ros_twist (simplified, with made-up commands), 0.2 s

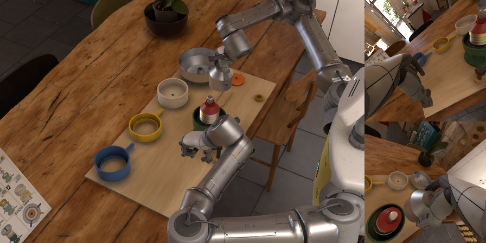R 509 -350 304, -1 -1 -100, 42 -91 0, 78, tips 11 4 134, 26 99 136, 7 98 135, -11 47 60. L 528 -25 204, 0 0 -100, -97 25 0, 27, tips 15 -20 122, 17 -80 123, 7 -47 80, -11 -43 71. Base. Camera 314 924 1396, 18 -67 -72, -97 -25 -1

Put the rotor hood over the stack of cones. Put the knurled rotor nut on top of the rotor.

right_twist: {linear: {x: 0.085, y: 0.196, z: -0.044}, angular: {x: 0.00, y: 0.00, z: 0.00}}
right_gripper: {position: 0.064}
right_thumb: {thumb_x: 0.000, thumb_y: 0.000, thumb_z: 0.000}
right_index: {index_x: 0.000, index_y: 0.000, index_z: 0.000}
right_middle: {middle_x: 0.000, middle_y: 0.000, middle_z: 0.000}
right_ring: {ring_x: 0.000, ring_y: 0.000, ring_z: 0.000}
left_twist: {linear: {x: 0.000, y: 0.000, z: 0.000}, angular: {x: 0.00, y: 0.00, z: 0.00}}
left_gripper: {position: 0.028}
left_thumb: {thumb_x: 0.000, thumb_y: 0.000, thumb_z: 0.000}
left_index: {index_x: 0.000, index_y: 0.000, index_z: 0.000}
left_middle: {middle_x: 0.000, middle_y: 0.000, middle_z: 0.000}
left_ring: {ring_x: 0.000, ring_y: 0.000, ring_z: 0.000}
cmd_vel: {linear: {x: 0.000, y: 0.000}, angular: {z: 0.00}}
